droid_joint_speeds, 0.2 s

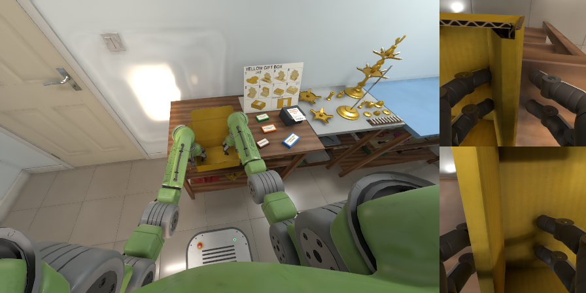R joints -5 3 55 40 40 -116 -48, 569 -152 798, 5 2 -100, -4 100 2, 48, tips 18 -32 147, 18 32 147, -18 32 146, -18 -32 147. L joints -15 -4 49 61 43 -118 -32, 536 59 810, 15 -10 -98, -4 99 -11, 37, tips 19 24 146, 18 -30 147, -18 -28 147, -18 23 147. Torso joints 686. Base. Head -8 55. Camera 102 -11 1523, 57 -8 -82, -14 -99 0

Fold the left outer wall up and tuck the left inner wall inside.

[0.00, 0.00, 0.00, 0.00, 0.00, 0.00, 0.00, 0.57, 0.000, 0.000, 0.000, 0.000, 0.000, 0.000, 0.000, 0.000, 0.000, 0.000, 0.000, 0.000, 0.01, 0.00, 0.00, 0.00, 0.00, 0.00, -0.01, 0.74, 0.000, -0.013, 0.000, 0.000, 0.000, 0.000, 0.000, 0.003, 0.005, 0.000, -0.016, 0.000, 0.000, 0.000, 0.000, 0.00, 0.00, 0.00]
